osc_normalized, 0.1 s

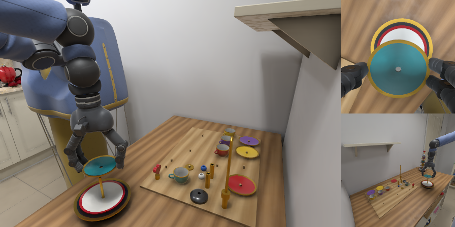R 533 -345 155, 1 1 -100, -87 -50 -1, 91, tips 0 -58 177, 15 55 178, -15 56 178. Base. Camera 954 -623 475, -50 79 -35, 85 53 -1

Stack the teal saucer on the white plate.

[-0.006, -0.005, -0.001, 0.000, 0.000, 0.000, 0.00, 0.000, 0.000, 0.000, 0.000, 0.000, 0.000, 0.000, 0.000, 0.000, 0.000, 0.000, 0.000]
